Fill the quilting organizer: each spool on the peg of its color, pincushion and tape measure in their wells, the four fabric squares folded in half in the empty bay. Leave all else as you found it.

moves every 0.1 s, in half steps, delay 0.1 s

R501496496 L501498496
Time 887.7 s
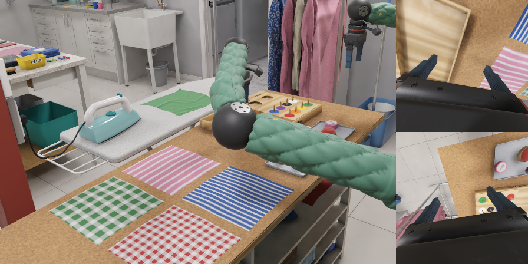C526 R654626654500600500438500422110e776603648 L528645598500600500438500422110e517607473

R499496497 E510500
L499496497 E534501
E569501
L501496498 E602502
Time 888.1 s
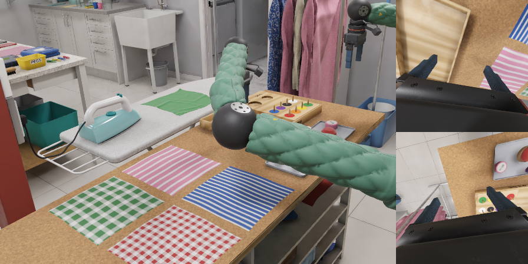C526 R654626654500600500438500422110e776603648 L528645598500600500438500422110e517607473

E624503
E630503
E617503
E588502
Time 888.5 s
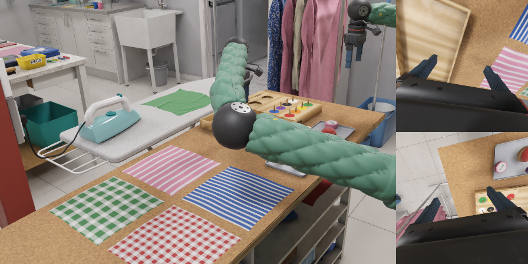C526 R654626654500600500438500422110e776603648 L528645598500600500438500422110e517607473

hold
hold
hold
hold
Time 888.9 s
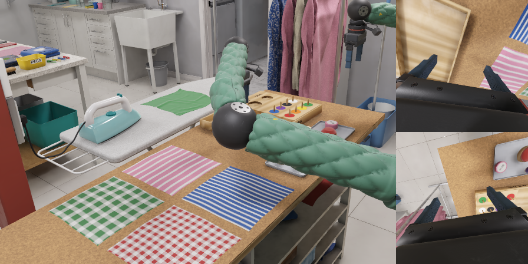C526 R654626654500600500438500422110e776603648 L528645598500600500438500422110e517607473

hold
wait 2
R496498491500502500500 L498496488500504500500
R488500482500504500500e481500510 L496496480500508500500
R478504469500508500500e470500514 L492496467500512500500
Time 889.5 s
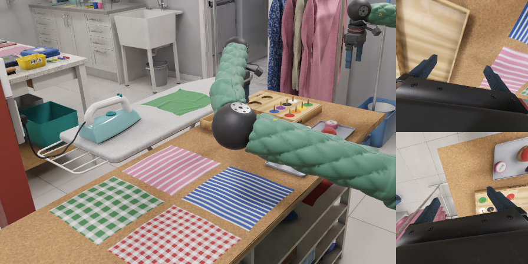C526 R653627654500600500437500422110e776603648 L528645597500600499437500423110e517607472

R468506461500512500500e462498517 L490496455500516500500
R456510451502516500500e452488517 L485494440502522500500
R448512440500518500500e446474514 L483492428502528500500
R441514432500520500500e441460509 L479494420500532500500
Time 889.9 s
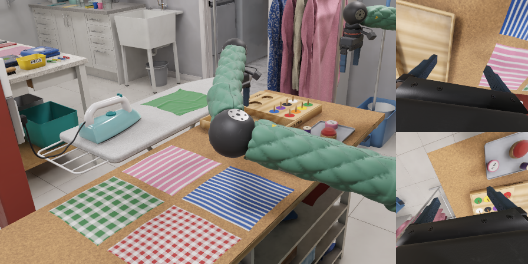C526 R646629646500600500430500428110e770602651 L525644588500600500427500432110e515608464

R440512430500520502500e438452505 L481494418498532500500
R438516428500522500500e432450505 L480492416500534500500
R438516430500522500500e427448501 L480492416500534500500
R438516430500522500500e425450500 L481494418500534500500
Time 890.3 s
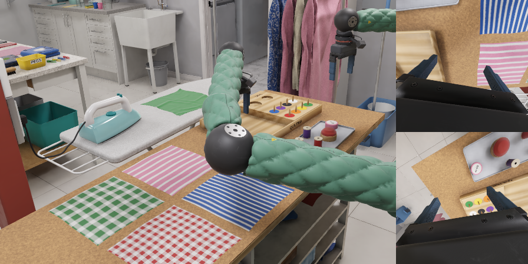C526 R633632632501600500420501440110e758593652 L521643571500600501413500451110e512610449

R438514430500522502460e422450498 L480492416500534500500
R440514430500522502460e420452495 L478492417500534498500
R438516428500522500460e413452494 L478492415498534498500
R438516430498520500475e411454490 L481494418498532500500
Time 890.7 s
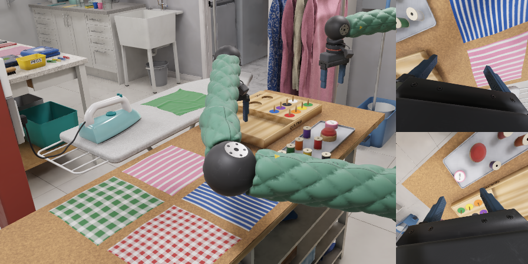C526 R620636618500600501412501453071e744582651 L516643555500600501404500474110e511613432

R438516430498520500500e408454487 L480492416500534500500
R440516430500522502500e408456485 L480494416500534500500
R438516428500522502500e403460481 L478494417500534500500
R438514430500522502500e402462477 L481492418500534500500
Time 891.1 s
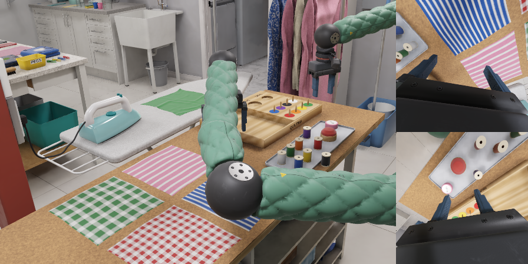C526 R607640604500600501406500467056e728572647 L512642538500600500400500497110e512617417

R439516432500522500500e402466475 L480492416500534500500
R439516432500522500500e402468473 L480492416500534500500
R441516432498522500500e401472470 L481494418500532500500
R443516431498522502500e402474467 L481494420498532500500
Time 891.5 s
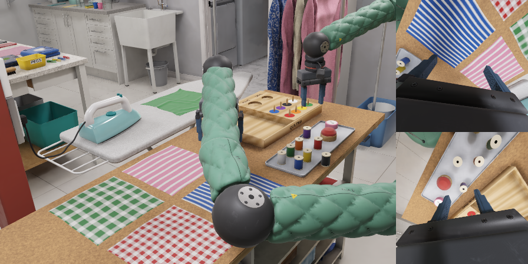C526 R594644590501600501402501482056e709564642 L507641521500600501402500522110e514620401

R441516434500522502500e404476463 L483492420498534500500
R441520434500522502500e401480461 L483490420500534500500
R443528433500522500500e401486459 L483492420500534500500
R450538440498520500500e406494463 L482492422500532500500
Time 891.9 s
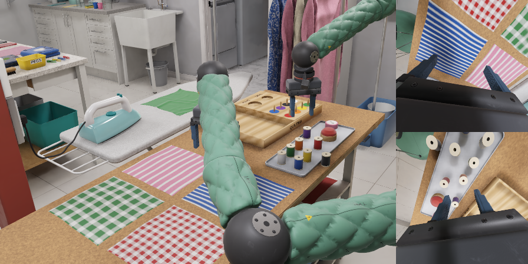C526 R581648576500600501400500498056e691558634 L503640504500600501410500544110e519624387

R458544451500518502500 L485494430500530500500
R470546461500516502500 L486492437500526500500
R480540471500514502500 L491492451498520500500
R488532480498510500500 L493494465498514502500
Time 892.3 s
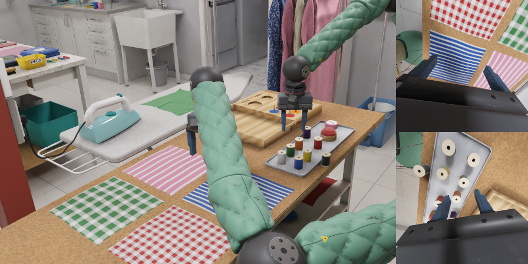C526 R573657566500600501401500511056e676556626 L499639490501600501421500561110e524627375

R492518487498506500500 L498496478500510502500
R497508494 L500496490500506500500
hold
hold
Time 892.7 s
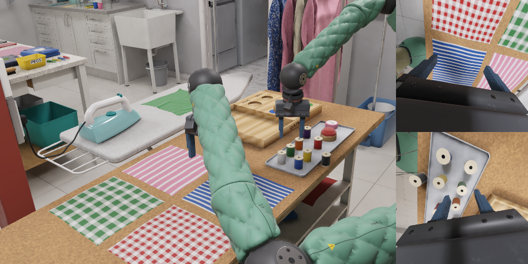C526 R571661563500600500401500515056e671557625 L498639486500600501425500566110e526629371

hold
hold
R502496500
R504494499 L506494499
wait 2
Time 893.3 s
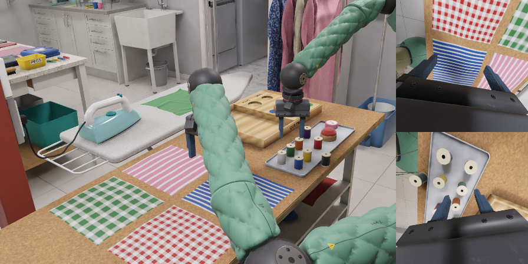C526 R571661563500600500401500514056e671557625 L498639486500600500425500566110e526629371

hold
R504502501 L502496502
R504506501
R505514503e483506497
R503520504e479508498
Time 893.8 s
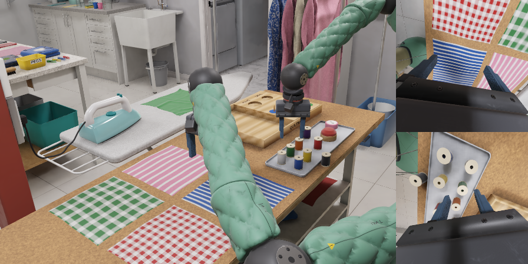C526 R572662563500600500401500514056e671557625 L499639486500600500425500566110e526628371

R503530504
R505538503500502502500
R505540503
R502536502
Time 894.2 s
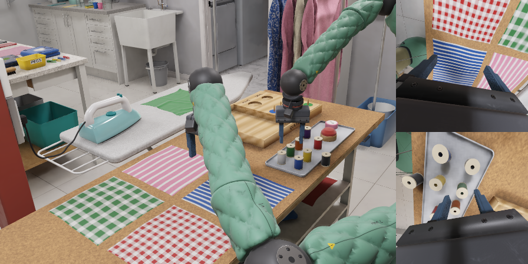C526 R572668564500600500401500515056e669558625 L499639486500600500425500566110e526628371

R502532500
R504526499
R502518500
R502510502e481508495
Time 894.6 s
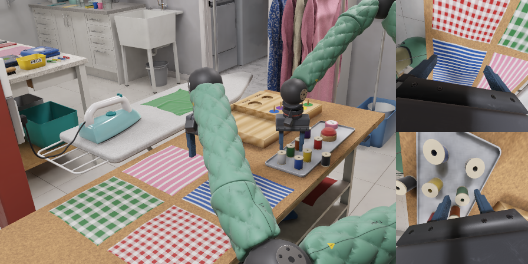C526 R572675564500600500401500515056e666561626 L498639486500600500425500566110e526628371

hold
R504498499
hold
hold
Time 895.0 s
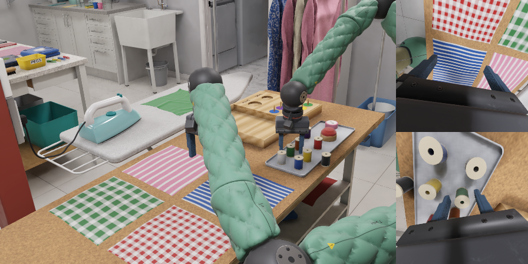C526 R572677564500600500401500515056e665561626 L499639486500600500425500566110e526628371

R502498500500500500494
hold
hold
R502496502500500500494
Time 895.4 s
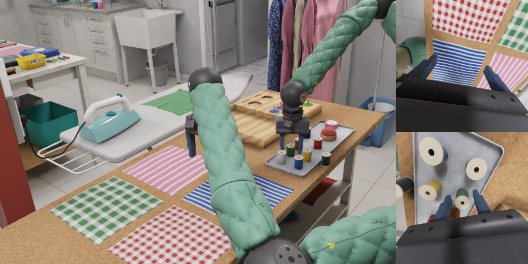C526 R572677564500600500401500515050e665561626 L499639486500600500425500566110e526628371

hold
R502496502500500500494
R502498500
R502498500500500500494
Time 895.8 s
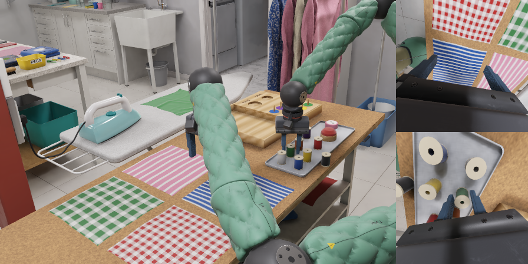C526 R572677564500600500401500515038e665561626 L499639486500600500425500566110e526628371

hold
R504496499500500502494
hold
R502498502500500500494
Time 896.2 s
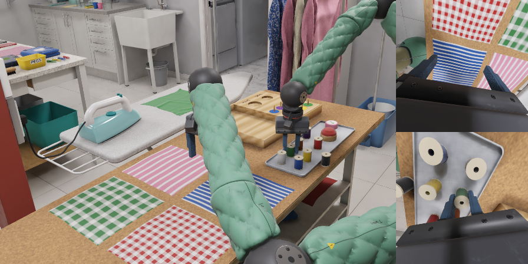C526 R572677564499600500401499515029e665561626 L498639486500600500425500566110e526628371

R502498502
hold
hold
hold
R502488500
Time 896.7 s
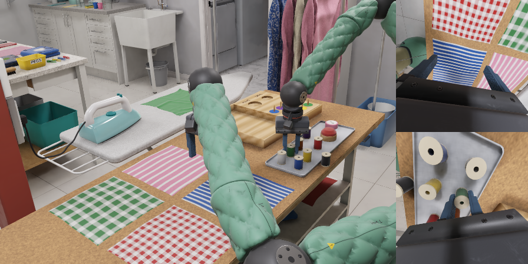C526 R572677564500600500401500515029e665561626 L498639486500600500425500566110e526628371

R502478500
R504462499
R504450499
R502432502e517486495
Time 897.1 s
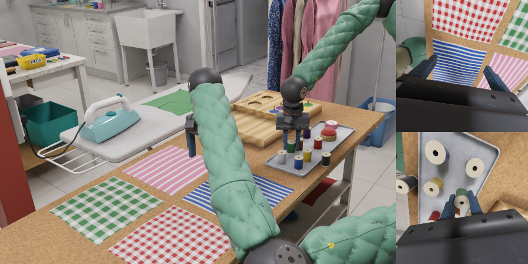C526 R572672564500600500401500515029e666560626 L498639486500600500425500566110e526628371

R505420505e523482494
R512414518e535484502
R519420535e543492514
R527442560e552506527
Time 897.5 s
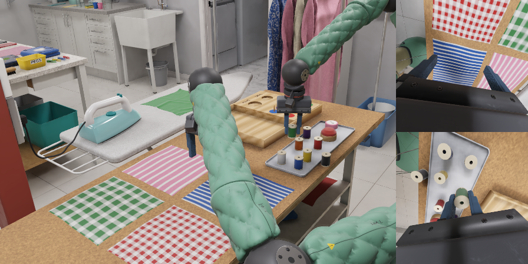C526 R573657566500600500401500515029e674555625 L498639486500600501425500566110e526628371

R535470577e551516535
R537488589e554524541
R536494587e550526540
R538498586e550528538
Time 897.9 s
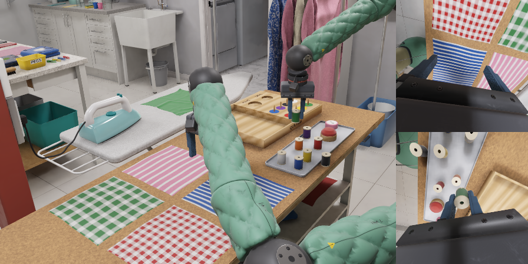C526 R579651582500600500401500515029e688557632 L499639486500600500425500566110e526628371

R540496586e551528535
R539498588e551530533
R538498586e549552546
R539498588e549568554
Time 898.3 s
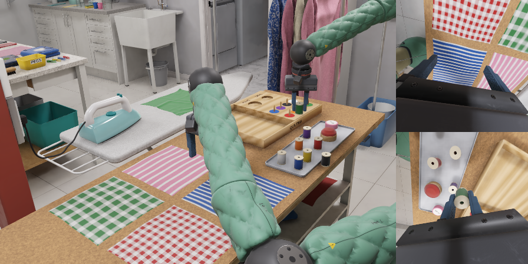C526 R587651600500600500401500515029e701562639 L499639486500600500425500566110e526629371

R539498590e549560546
R539496590e548542530
R538496585e545550532
R538496585e542566539
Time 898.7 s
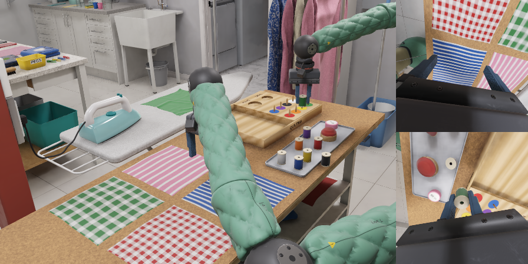C526 R594651618500600500401500515029e714573648 L499639486500600500425500566110e526629371

R538498586e541558533
R539500588e540540519
R538498586e537530512
R538496586e534528510
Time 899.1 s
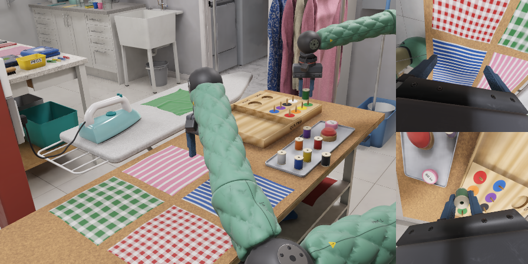C526 R602651636500600500401500515029e726584654 L499639486500600500425500566110e526629371

R538496585e531532513
R538498585e528550519
R535502579e522554520
R528510564
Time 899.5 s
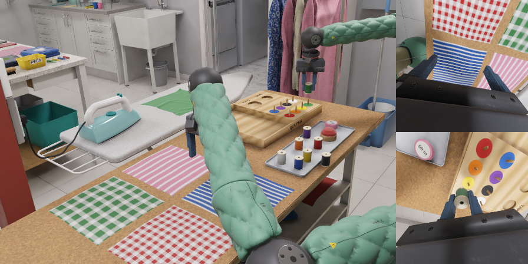C526 R609651653500600500401500515029e735591657 L499639486500600500425500566110e526629371

R520518543
R512520520
R505518505
R502510500
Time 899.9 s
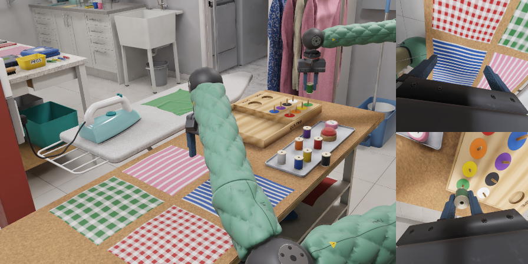C526 R612655661500600500401500515029e739598659 L499639486500600500425500566110e526629371

hold
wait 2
R502498498
R500502500
R500506500
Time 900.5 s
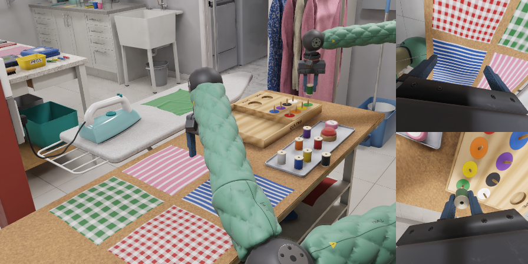C526 R612656661500600500401500515029e739598659 L499639486500600500425500566110e526629371

R500508500
R500508500
R502510500
R502510500
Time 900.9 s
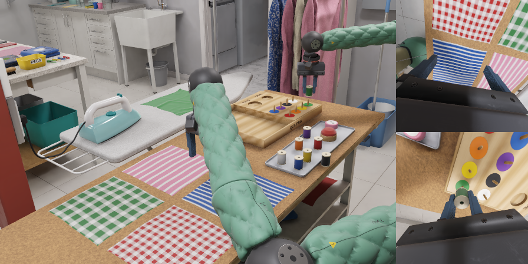C526 R611658661500600500401500515029e739599659 L499639486500600500425500566110e526629371

R502510500
R502510502
R502510502
R502510500e486496501
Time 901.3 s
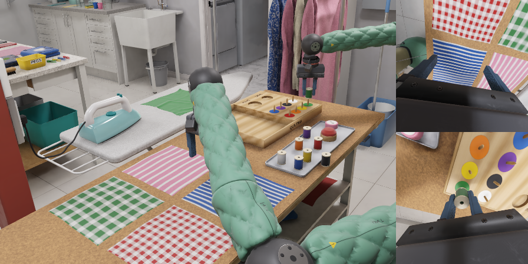C526 R611660661500600500401500515029e738600660 L499639486500600500425500566110e526629371

R502508498
R502508500
R502510500
R504510499
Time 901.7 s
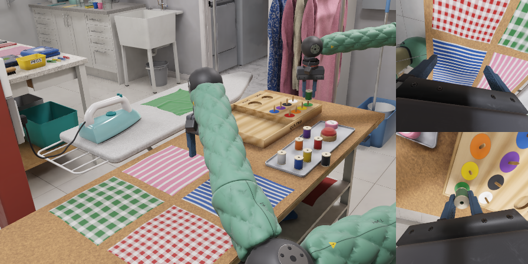C526 R611662661500600500401500515029e738600660 L499639486500600500425500566110e526629371

R502508500
R502508500
R502510500
R504510499
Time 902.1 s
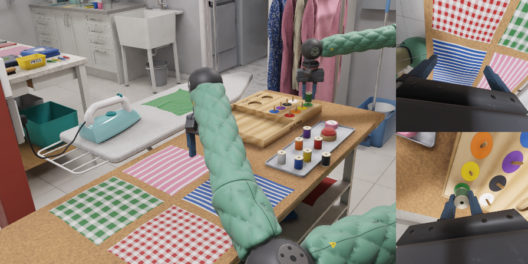C526 R611665661500600500401500515029e738601660 L499639486500600500425500566110e526629371

R504510499
R502508498
R502508498
R502504500
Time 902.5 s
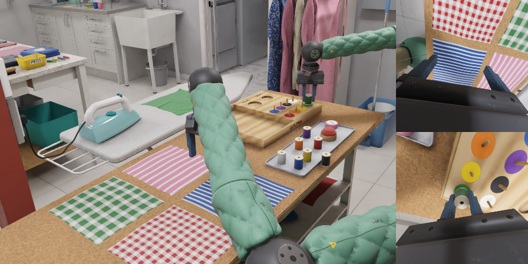C526 R611667661500600500401500515029e738602660 L499639486500600500425500566110e526629371

hold
hold
hold
R502498500500498500525
hold
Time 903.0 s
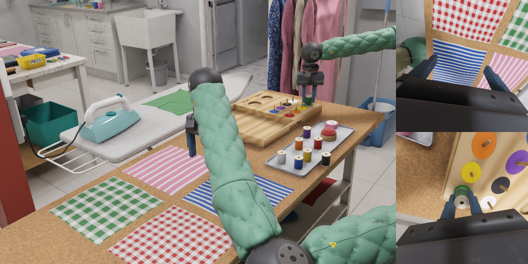C526 R611668661500600500401500515029e738602660 L499639486500600500425500566110e526629371

R502498500500500500500
hold
hold
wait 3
R504490499
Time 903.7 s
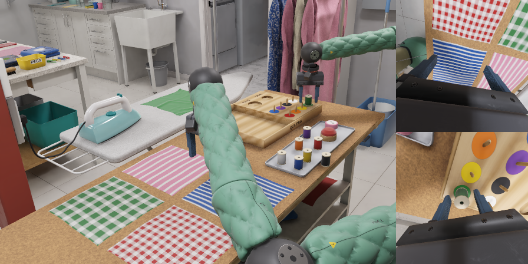C526 R611668661500600500401500515054e738602660 L499639486500600500425500566110e526629371

R504478499
R502462500
R499448496e487478494
R495436487e484470493
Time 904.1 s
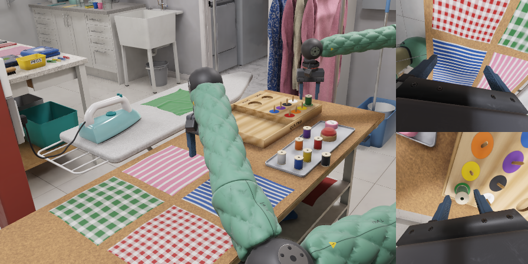C526 R612663661500600500401500515054e738601660 L499639486500600500425500566110e526629371

R491430473e478468492
R480448449e464472494
R468476427e452472495
R462496415e442474496
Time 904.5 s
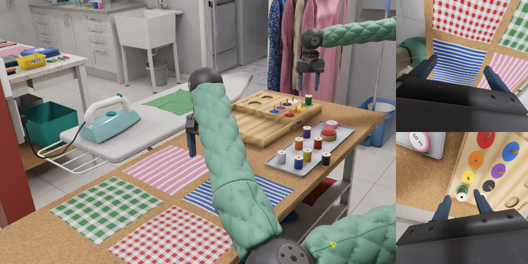C526 R608652654500600500401500515054e736595658 L499639486500600500425500566110e526629371

R461500410e438474495
R463500411e438474493
R463500411e433474492
R463498411e433474490
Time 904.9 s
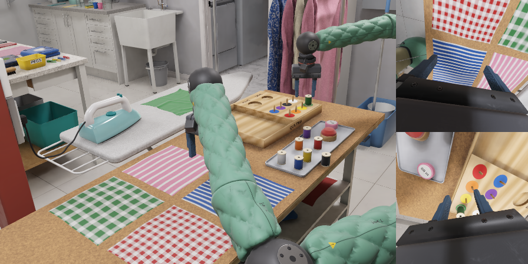C526 R600653636500600501401500515054e726589657 L498639486500600500425500566110e526629371

R464500413e431476488
R462500414e428476487
R462500414e426476485
R463500411e424476484
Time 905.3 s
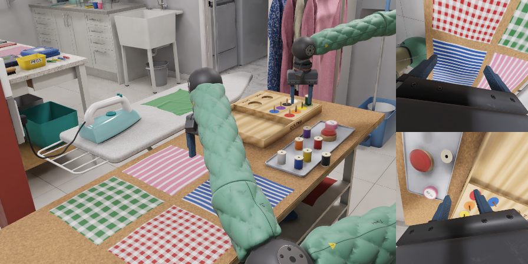C526 R592653618500600501401500515054e714584654 L498639486500600500425500566110e526629371

R464500413e423478480
R463500411e421478478
R463500411e420480476
R464498413e420482474
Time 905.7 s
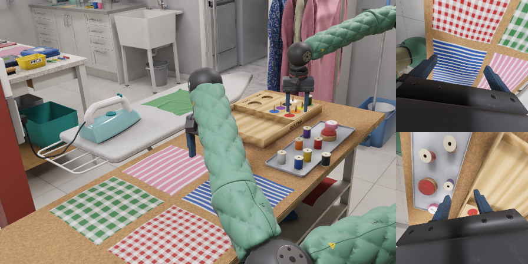C526 R583654600500600501401500515054e700578650 L498639486500600500425500566110e526629371

R464500415e419484470
R464500413e417484467
R463500411e414484463
R464500413e416486463
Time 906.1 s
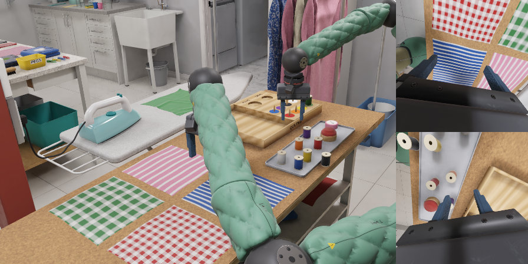C526 R575654582500600501401500515054e685573643 L498639486500600500425500566110e526629371

R464500415e417488460
R464500415e417492456
R464504415e416494454
R467522421e417504458
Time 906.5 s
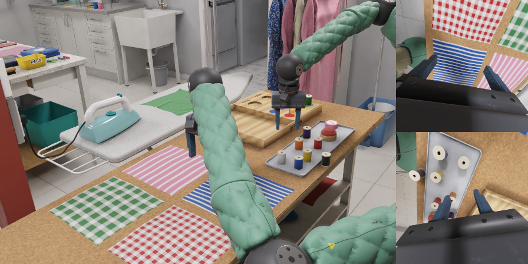C526 R567655564500600500401500515054e670569635 L499639486500600500425500566110e526628371

R472542434e422514466
R482564459e436528481
R492574481e448534493
R501572496
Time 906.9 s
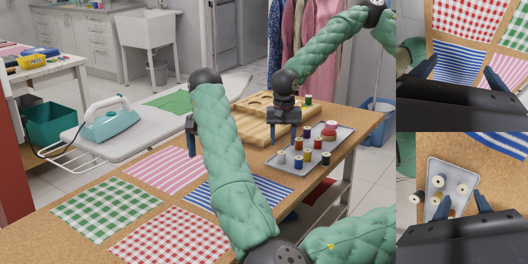C526 R562665552500600500401500515054e657569628 L498639486500600500425500566110e526629372

R504556499
R504540501
R502524500
R502510500
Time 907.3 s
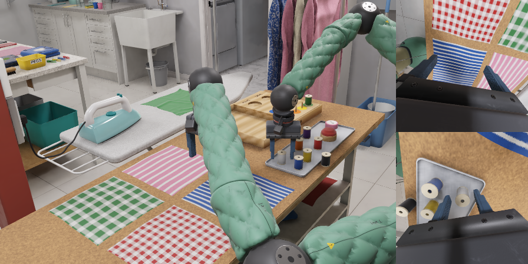C526 R562676552500600500401500515054e652574629 L499639486500600500425500566110e526628371

hold
hold
R502498502500500500494
hold
R502498500
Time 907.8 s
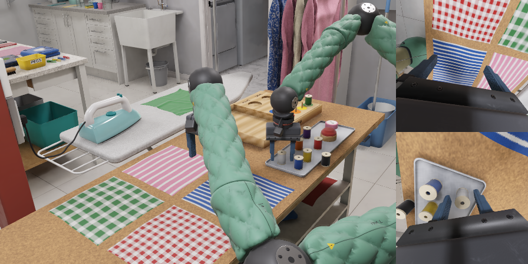C526 R562677552500600500401500515052e651575629 L499639486500600500425500566110e526628371

R504496499500500500494
hold
R502496500500500502494
hold
